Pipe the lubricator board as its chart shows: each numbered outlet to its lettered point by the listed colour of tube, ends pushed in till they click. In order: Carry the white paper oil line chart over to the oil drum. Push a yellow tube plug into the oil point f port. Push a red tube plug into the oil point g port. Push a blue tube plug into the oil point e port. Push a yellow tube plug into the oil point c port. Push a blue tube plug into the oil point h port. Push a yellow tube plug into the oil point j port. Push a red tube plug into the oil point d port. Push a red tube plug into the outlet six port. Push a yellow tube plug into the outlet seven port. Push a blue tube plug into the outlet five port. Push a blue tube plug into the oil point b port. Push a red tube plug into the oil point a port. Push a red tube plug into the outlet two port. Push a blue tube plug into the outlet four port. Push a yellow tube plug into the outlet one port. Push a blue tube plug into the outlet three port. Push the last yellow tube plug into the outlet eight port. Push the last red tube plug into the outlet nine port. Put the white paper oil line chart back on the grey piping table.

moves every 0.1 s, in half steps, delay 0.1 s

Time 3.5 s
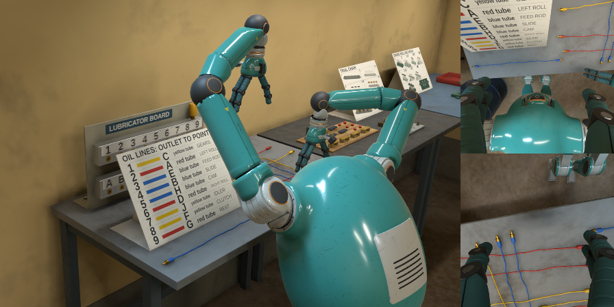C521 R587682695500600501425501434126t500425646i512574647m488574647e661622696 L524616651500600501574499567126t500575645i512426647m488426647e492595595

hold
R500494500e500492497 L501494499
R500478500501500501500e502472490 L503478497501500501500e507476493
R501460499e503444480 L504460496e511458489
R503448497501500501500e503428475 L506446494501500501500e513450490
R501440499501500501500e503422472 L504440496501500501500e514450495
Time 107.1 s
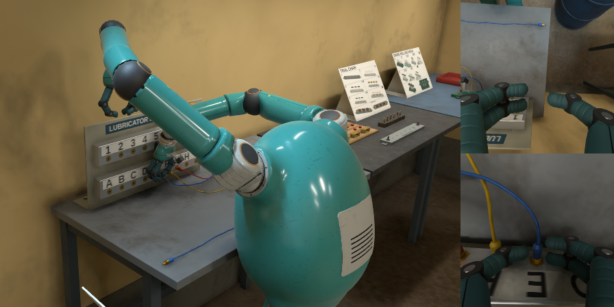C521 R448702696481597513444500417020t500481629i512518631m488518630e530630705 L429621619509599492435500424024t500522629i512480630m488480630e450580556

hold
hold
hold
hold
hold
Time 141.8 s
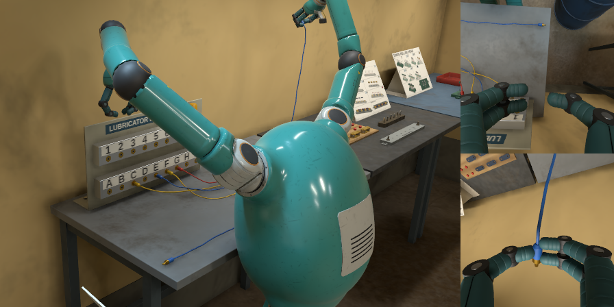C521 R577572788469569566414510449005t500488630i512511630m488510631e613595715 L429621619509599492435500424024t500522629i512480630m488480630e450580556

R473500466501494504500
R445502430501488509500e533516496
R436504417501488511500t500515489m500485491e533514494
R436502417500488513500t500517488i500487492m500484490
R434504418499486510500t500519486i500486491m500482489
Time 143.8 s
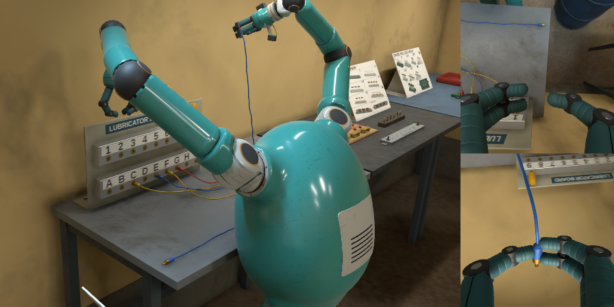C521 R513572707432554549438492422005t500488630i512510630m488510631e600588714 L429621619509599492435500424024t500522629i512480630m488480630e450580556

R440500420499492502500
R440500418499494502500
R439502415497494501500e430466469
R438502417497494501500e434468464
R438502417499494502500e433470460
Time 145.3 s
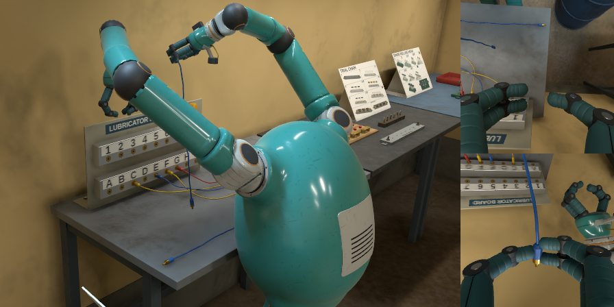C521 R465584642428561532449485415005t500488630i512510630m488510631e546572683 L429621618509599492435500424024t500522629i512480630m488480630e450580556

R507592511487500483500
R523586539488502484500t500515489i500488493m500485491
R530576556490504484500e518534561
R535566568493504483500t500517488i500487492m500484490e530530562
R539558575495504484500t500515489i500488493m500485491
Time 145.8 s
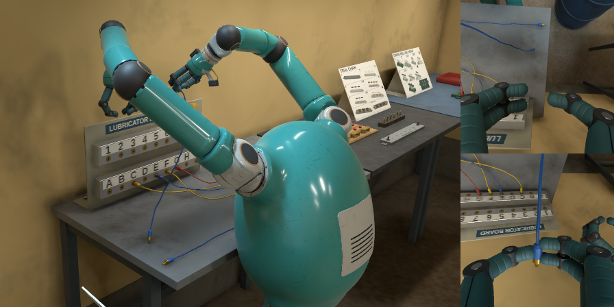C521 R470608651439575526445484418005t500489630i512510630m488510631e545583696 L429621619509599492435500424024t500522629i512480630m488480630e450580555

R539558582494504486500t500515490i500489493m500486492
R538548579495504488500m500485491
R536552577496504486500m500486492
R534558576496504486500i500489494
R531564575496504486500
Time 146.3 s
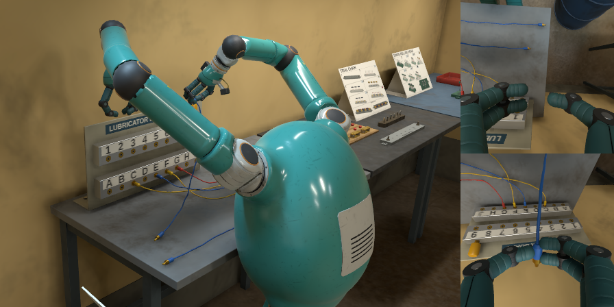C521 R480624673449583525441487421005t500488630i512510630m488510631e557594712 L429621619509599492435500424024t500522629i512480630m488480630e450580556

R527566572496504486500
R524572569497504484500
R518570561496504486500e534534526
R509544537499504491500
R505514512
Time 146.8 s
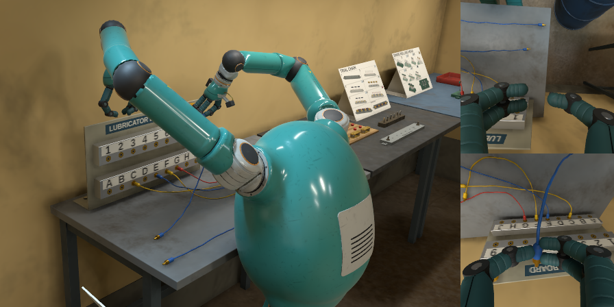C521 R486641689460589524437492423005t500489630i512511630m488510631e567604720 L429621619509599492435500424024t500522629i512480630m488480630e450579555

R500502500
hold
hold
hold
hold
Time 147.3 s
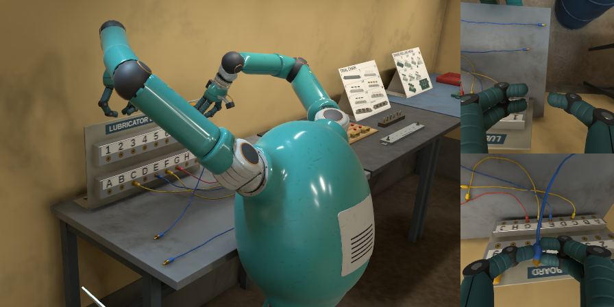C521 R486641689461589524436493423005t500489630i512511630m488510631e566604720 L429621619509599492435500424024t500522629i512480630m488480630e450580556

R505536523497500495500
R510572547495502488500
R511588556496502486500
R508586555495502488500
R505590550495502488500
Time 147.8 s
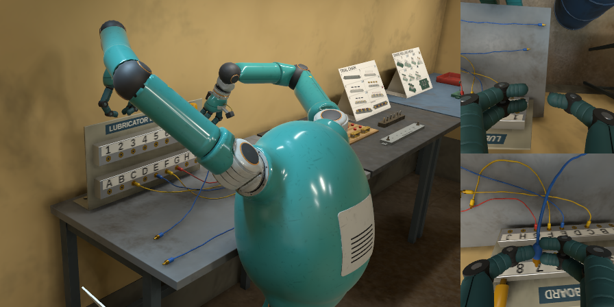C521 R488659700470593521435496424005t500489630i512511630m488510631e570613724 L429621619509599492435500424024t500522629i512480630m488480630e450580556

R504590547497502489500e507538511
R501590544497502489500e501536509
R497592543495502490500e496542507
R488594536496500492500e490546505
R482594530497500495500i500488493m500485491e483548501
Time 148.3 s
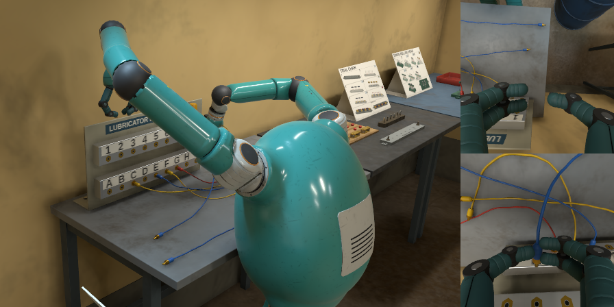C521 R488682711479596518433500425005t500489630i512511630m488510631e571622727 L429621619509599492435500424024t500522629i512480630m488480630e450580556

R476596528t500517488i500487492m500484490e477550499
R474586527498500499500t500519486i500485491m500482489e478546497
R484556518i500485490
Rt500519485
Rt500518486i500486491
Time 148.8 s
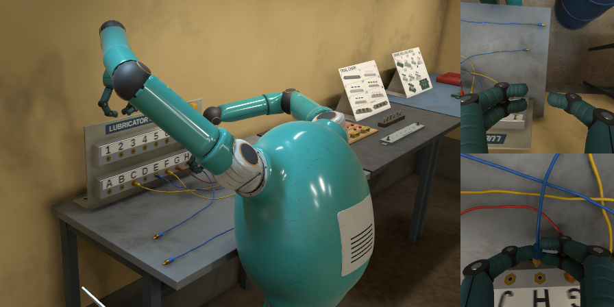C521 R483702718481597516433500425005t500489630i512510630m488510631e565634726 L429621619509599492435500424024t500522629i512480630m488480630e450580556

Rt500515490i500489494m500485492
Rm500486492
R497500503500498500500
R485502514499488497500
R474502523497480495500
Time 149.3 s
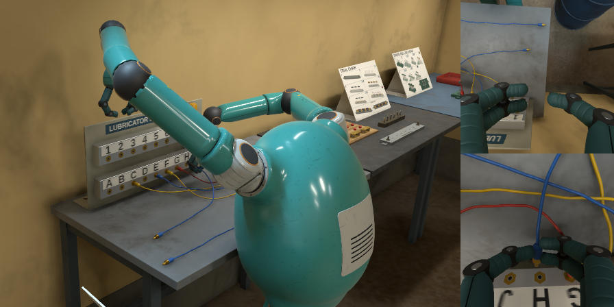C521 R482702719481597515436500423005t500488630i512510631m488510631e565635726 L429621619509599492435500424024t500522629i512480630m488480630e450580556

R471502524497484497500
R474502521498492499500
R484500516
R488500511502500501500
R488500511
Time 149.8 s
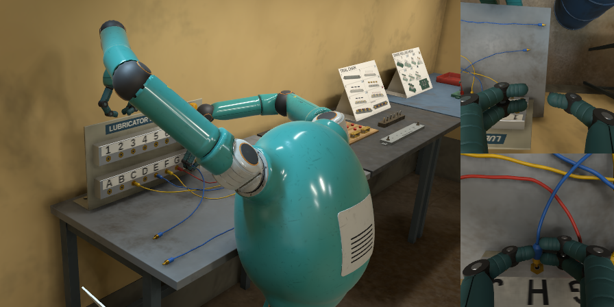C521 R476703724482598512442499418005t500488630i512510631m488510631e561636725 L429621619509599492435500424024t500522629i512480630m488480630e450580556

R488500511
R491498510t500516489i500487492m500484491
Rt500518487i500486491m500483490
Rt500519485i500484490m500481488
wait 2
R493500510
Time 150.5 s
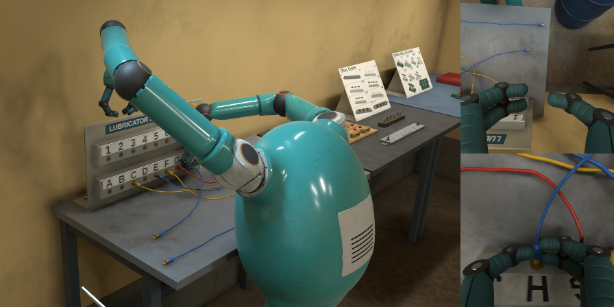C521 R475703724482597513443500418005t500489630i512510631m488510631e559636724 L430621618509599492435500424024t500522629i512480630m488480630e450580556

R490500512
R490498512
R490498512
hold
hold
R504498499
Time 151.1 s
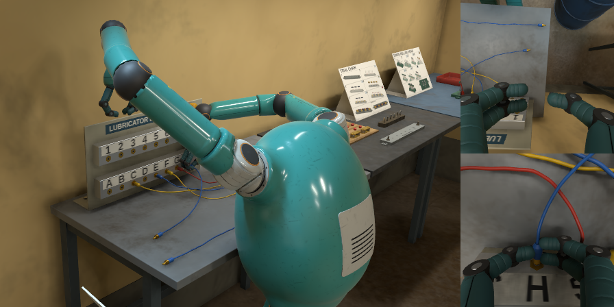C521 R475703725482598513443500418005t500489630i512510631m488510631e559636724 L430621618509599492435500424024t500522629i512480630m488480630e450580556

R519500487
R538504468
R549502459t500518487i500486491m500482490e532490510
R532500472498500499500t500515490i500489493m500485492
hold
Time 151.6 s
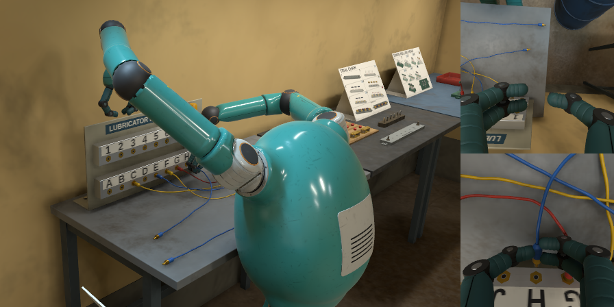C521 R482703718481597514442500418005t500489630i512510631m488510632e565635726 L430621619509599492435500424024t500522629i512480630m488480630e450580556

R500504500
hold
hold
hold
hold
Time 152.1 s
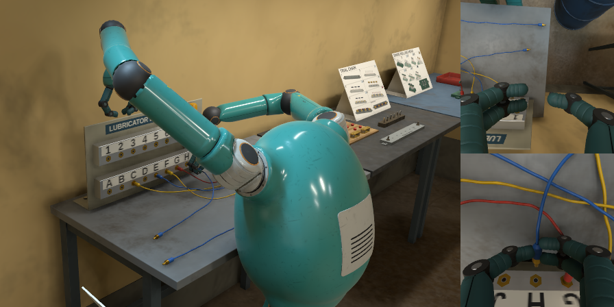C521 R483703718481597513442500418005t500488630i512510631m488510632e565635726 L429621619509599492435500424024t500522629i512480630m488480630e450580556

R500500500
hold
hold
R486500512
R471500524500502500500
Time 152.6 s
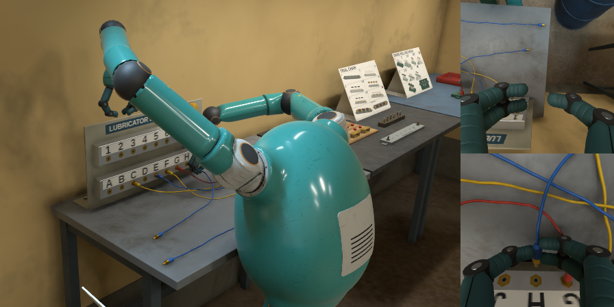C521 R482703718482597513442500418005t500488630i512510631m488510632e565635726 L429621619509599492435500424024t500522629i512480630m488480630e450580556

R469500526
R474500521
R483498513502500501500
R489498509
R487498513
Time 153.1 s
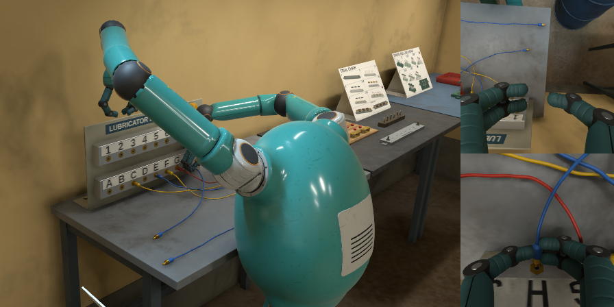C521 R476703723482598513442500419005t500488630i512510631m488510632e560636724 L429621619509599492435500424024t500522629i512480630m488480630e450580556

R484498518t500517488i500487492m500484490
R484498518t500518486i500486491m500483489
R484498516t500520485i500484490m500481488
hold
hold
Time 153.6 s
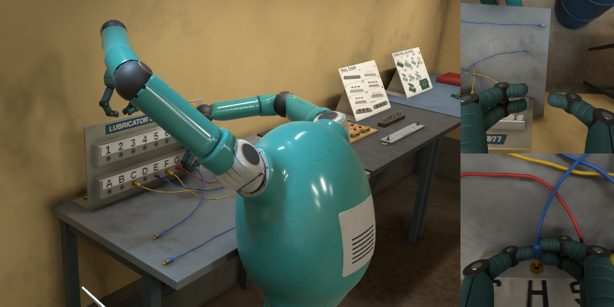C521 R476703724483598512442500419005t500489630i512510630m488510631e559637724 L430621618509599492435500424024t500522629i512480630m488480630e450580556

hold
hold
R493498508
R505498497
R526502479
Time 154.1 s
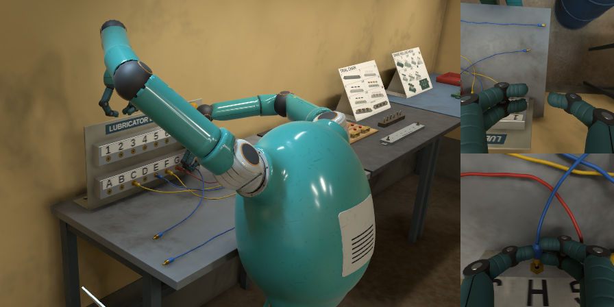C521 R476703724481597513442500419005t500489630i512510630m488510632e560636725 L429621619509599492435500424024t500522629i512480630m488480630e450580556

R543504463t500519486i500486491m500482489
R532502472t500515489i500488493m500485491
R512500489t500515490i500489494m500486492
hold
hold
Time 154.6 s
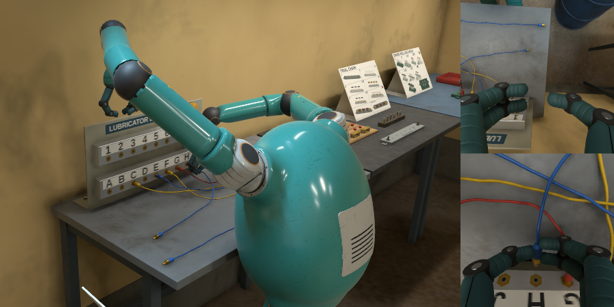C521 R482704718482597513442500419005t500488630i512510631m488510632e565636726 L429621619509599492435500424024t500522629i512480630m488480630e450580556

hold
Ri500489493
hold
hold
hold
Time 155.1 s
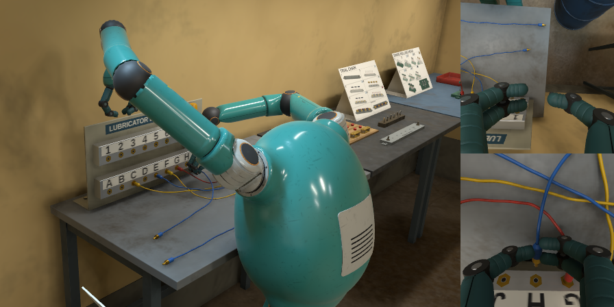C521 R482704718482597513442500419005t500488630i512510631m488510632e565636726 L429621619509599492435500424024t500522629i512480630m488480630e450580556

R488500511e490494497
R476498522500498500500
R476498524
R479500519500498500500
R483498513
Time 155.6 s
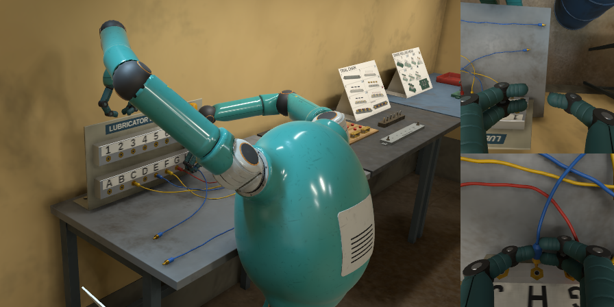C521 R478704723482598513442500418005t500488630i512510631m488510632e562636725 L429621619509599492435500424024t500522629i512480630m488480630e450580556

R489498509
R488500511
R485500514t500516489i500488493m500485491
R485498514t500518487i500486491m500484490
Rt500519486i500485491m500482489
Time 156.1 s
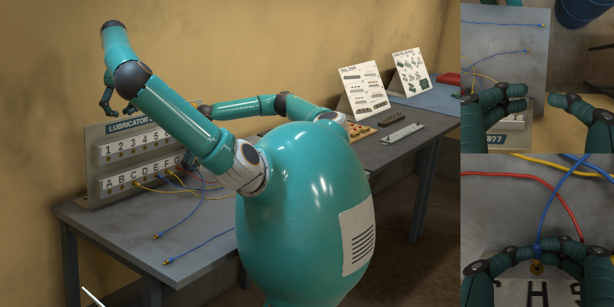C521 R476704724482598512443500418005t500489630i512511631m488510631e559636724 L430621618509599492435500424024t500522629i512480630m488480630e450580556

R487498515t500520485i500484490m500481488
hold
R488498513
R496498505
R508498494
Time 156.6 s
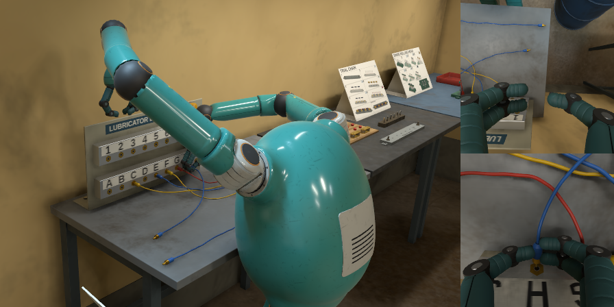C521 R476703724482597513443500418005t500489630i512510630m488510632e560636724 L430621618509599492435500424024t500522629i512480630m488480630e450580556

R528502478
R543504463t500519486i500486491m500482489
R532502472t500515489i500488493m500485491
Rt500515490i500489494m500486492
hold
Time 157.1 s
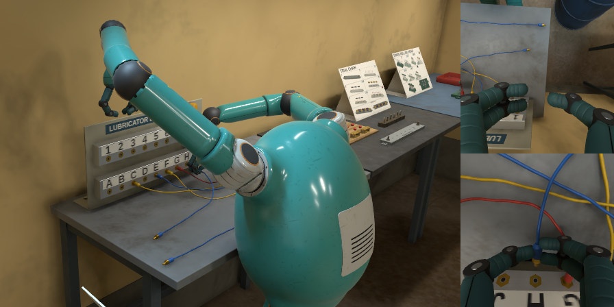C521 R482704718481597513443500418005t500489630i512510631m488510632e565636726 L430621618509599492435500424024t500522629i512480630m488480630e450580556

R500502500
hold
hold
hold
hold
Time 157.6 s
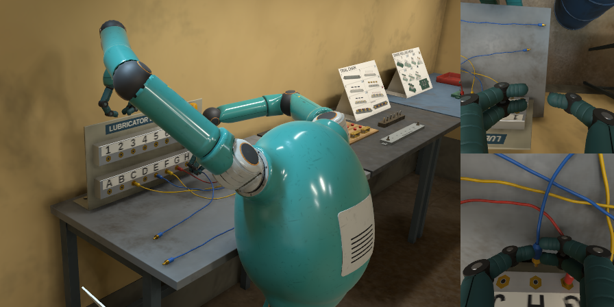C521 R482704718482597513443500418005t500489630i512510631m488510632e565636726 L429621619509599492435500424024t500522629i512480630m488480630e450580556

hold
hold
hold
hold
hold
hold
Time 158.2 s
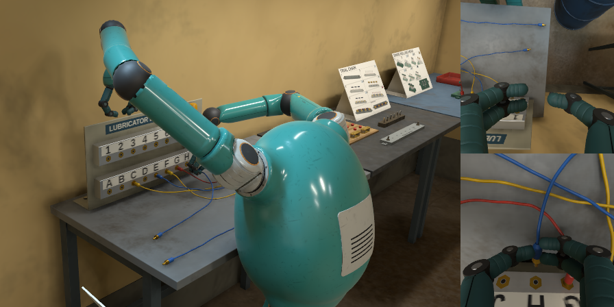C521 R482704718482597513443500418005t500489630i512510631m488510632e565636726 L429621619509599492435500424024t500522629i512480630m488480630e450580556

hold
hold
hold
hold
hold
hold
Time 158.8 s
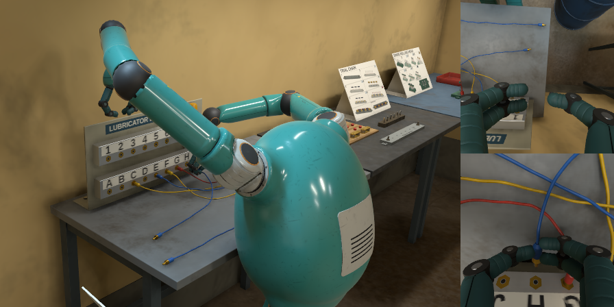C521 R482704718482597513443500418005t500489630i512510631m488510632e565636726 L429621619509599492435500424024t500522629i512480630m488480630e450580556

hold
hold
hold
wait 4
R486496512500498500500
R474492523
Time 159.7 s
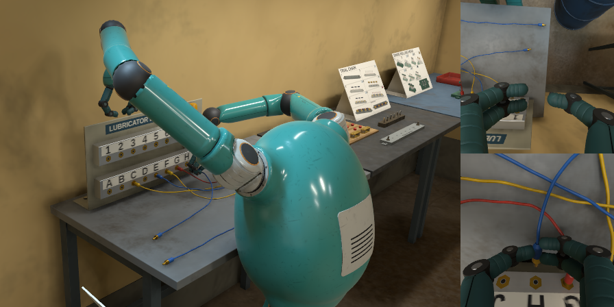C521 R482704719482597513443500418005t500488630i512510631m488510632e565636726 L429621619509599492435500424024t500522629i512480630m488480630e450580556

R472494522500498500500
R477498520
R482500515e485496495
R489500509
R489498509
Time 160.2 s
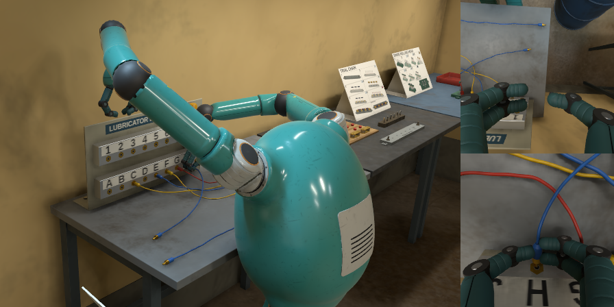C521 R476703724482598512444500417005t500488630i512511631m488510632e560636724 L429621619509599492435500424024t500522629i512480630m488480630e450580556

R483498513t500517488i500487492m500484491
R482498515t500518487i500485491m500483490
Rt500520485i500484490m500482488
hold
hold
R494496504
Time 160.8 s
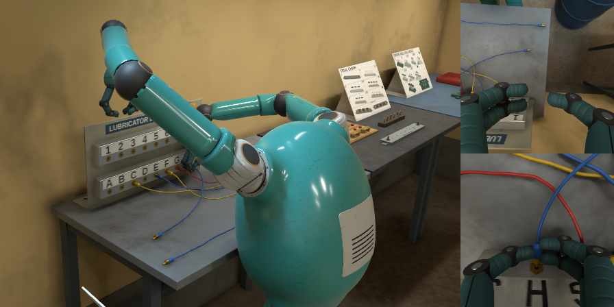C521 R476703724482598512444500417005t500489630i512511631m488510631e559636724 L430621618509599492435500424024t500522629i512480630m488480630e450580556

R506498494
R526502477
R543506463t500519486i500485491m500483489
R532500472t500516489i500488493m500485491
Rt500515490i500489494m500486492
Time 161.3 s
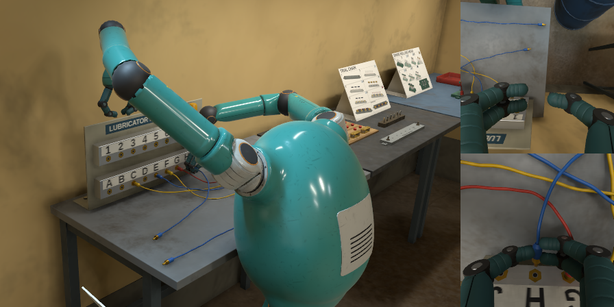C521 R481703719481597513444500417005t500489630i512510631m488510632e565635726 L429621619509599492435500424024t500522629i512480630m488480630e450580556

hold
hold
hold
hold
hold
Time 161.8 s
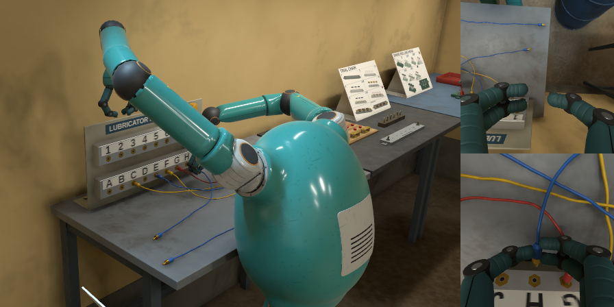C521 R482703718481597513444500417005t500488630i512510631m488510632e565635726 L429621619509599492435500424024t500522629i512480630m488480630e450580556

hold
hold
hold
R490498511
R479494520
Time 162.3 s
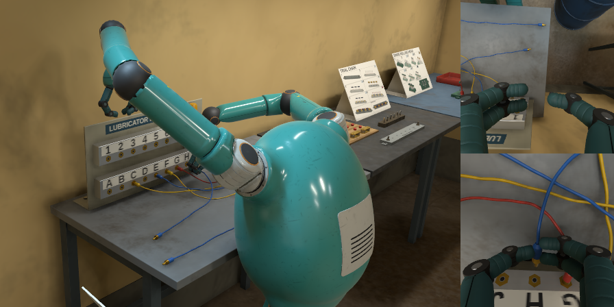C521 R482703718481597513444500417005t500488630i512510631m488510632e565635726 L429621619509599492435500424024t500522629i512480630m488480630e450580556

R476494522
R479498519
R485500514
R489498509
R489498509
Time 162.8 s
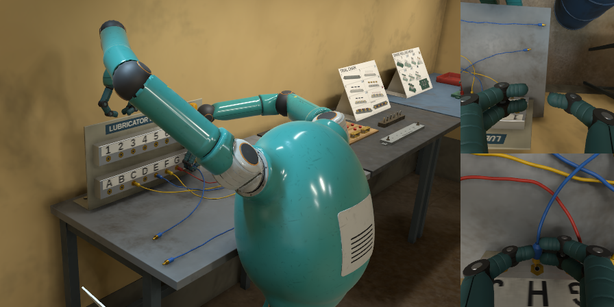C521 R477703723482598512444500417005t500488630i512510631m488510632e561636725 L429621619509599492435500424024t500522629i512480630m488480630e450580556

R486498510
R490500511t500516489i500488493m500485491
Rt500518487i500486491m500483490
Rt500519485i500485490m500482488
Rt500520485i500484490m500481488
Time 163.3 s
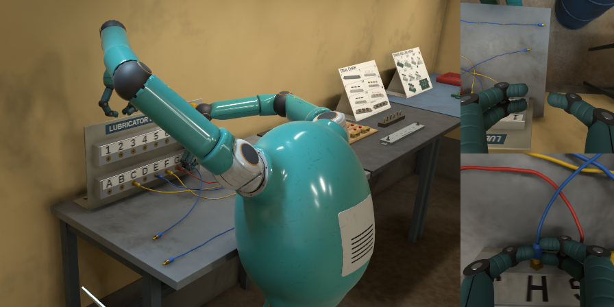C521 R475703724482598512444500417005t500489630i512511631m488510632e559636724 L430621618509599492435500424024t500522629i512480630m488480630e450580556

hold
hold
R493498510
R487496515
R481494519
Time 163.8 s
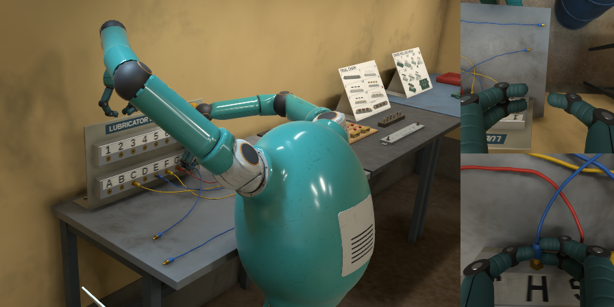C521 R475703725482598512444500417005t500489630i512511631m488510632e559637724 L430621618509599492435500424024t500522629i512480630m488480630e450580556

R479494520
R481496519
R487496515
hold
hold
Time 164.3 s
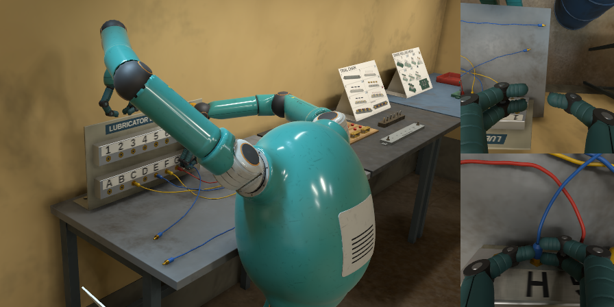C521 R474702726483598512444500417005t500489630i512511631m488510632e558637723 L430621618509599492435500424024t500522629i512480630m488480630e450580556

hold
hold
R496498507e504490501
R504498499
R507500498
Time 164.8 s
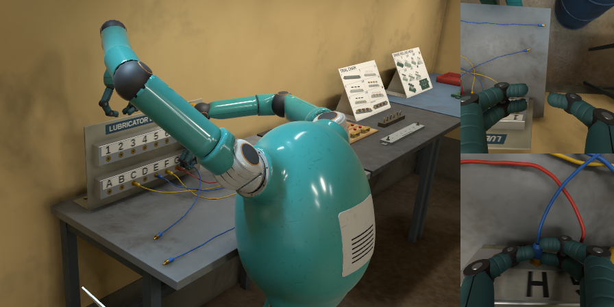C521 R474702725482598512444500417005t500489630i512511631m488510632e558635724 L430621618509599492435500424024t500522629i512480630m488480630e450580555

hold
hold
hold
hold
R502500501
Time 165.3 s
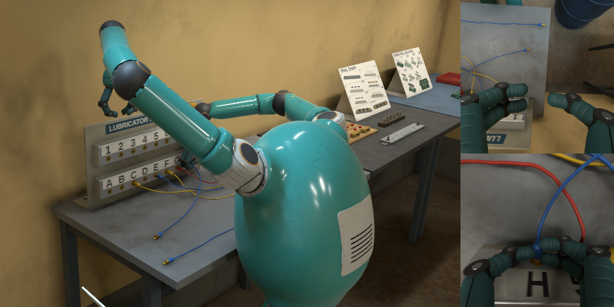C521 R474702725481597512444500417005t500489630i512510631m488510632e559635724 L429621619509599492435500424024t500522629i512480630m488480630e450580556

R499500504t500515489i500489493m500486491
Rt500503496i500498497m500497496
R499500504t500493500i500506499m500506498
Rt500492501i500507500m500508499
Rt500491501i500507501m500508500
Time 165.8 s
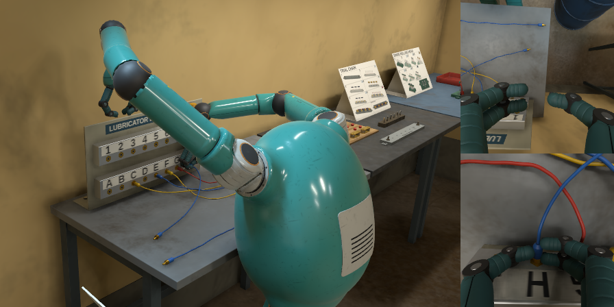C521 R474702726482598512444500417008t500487629i512512630m488512631e558636724 L429621619509599492435500424024t500522629i512480630m488480630e450580556

R499500502t500496500i500505501m500504501
Rt500499499i500502500m500501500
R509494492t500499499i500502500m500502500
R528484479500502500500i500501500m500501500
R555474473500512500500t500499500m500501500
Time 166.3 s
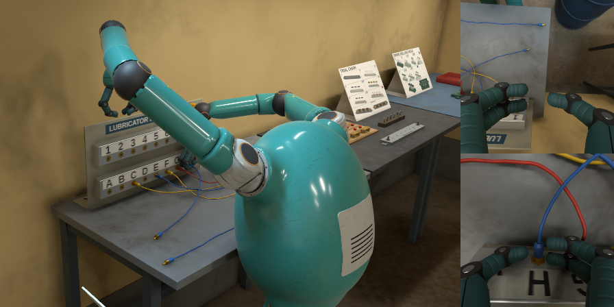C521 R475701725481597513444500417023t500480629i512520631m488519631e561634725 L429621619509599492435500424024t500522629i512480630m488480630e450580556

R582470474500524500500
R598476481498536499500
R607488494498546499500
R608498505498552499500
R605502513499556497500e578478504
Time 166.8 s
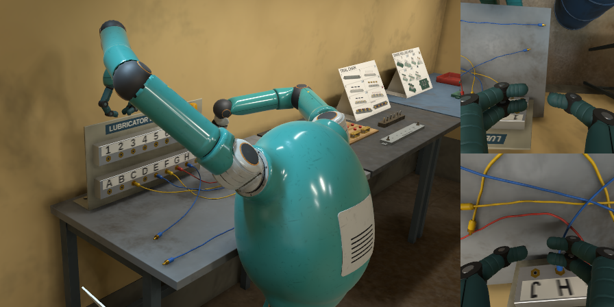C521 R499696721485597518421500438024t500479629i512520631m488520631e582629729 L429621619509599492435500424024t500522629i512480630m488480630e450580556

R604504517499558497500
R604504517501558498500
R604508517499558497500
R603506518498558499500
R605504519500558500500
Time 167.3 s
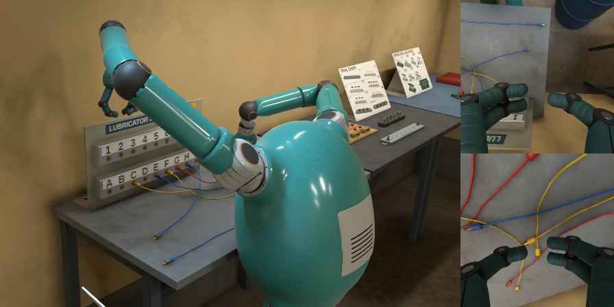C521 R528697725497597523401500489024t500479629i512520631m488520631e604624727 L429621619509599492435500424024t500522629i512480630m488480630e450580556

R603504518501558498500
R601504518501558498500
R603506518501558498500
R603506518500558500500
R603504518498558499500
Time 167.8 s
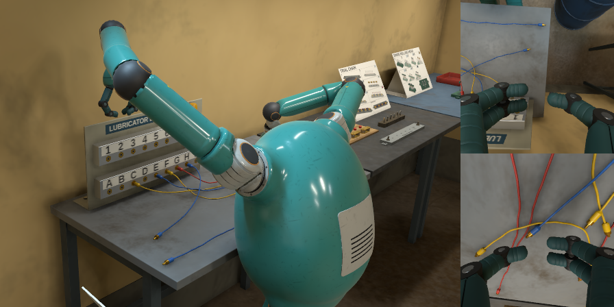C521 R558698730510597522409499543024t500479629i512520631m488520631e625617718 L429621619509599492435500424024t500522629i512480630m488480630e450580556

R603504518499558497500
R603508518501558498500
R597518518501556498500
R593532517501552498500
R570532512500538500500
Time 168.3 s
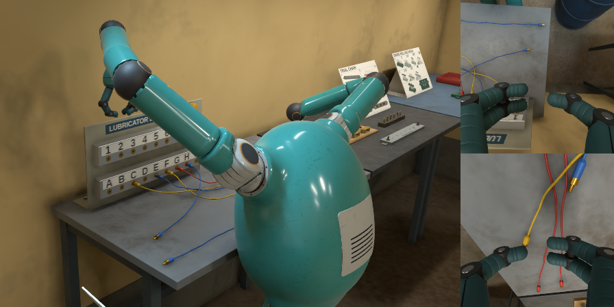C521 R584701735519597514441500581024t500479629i512520631m488520631e637611709 L429621619509599492435500424024t500522629i512480630m488480630e450580556

R532516506
hold
hold
hold
hold
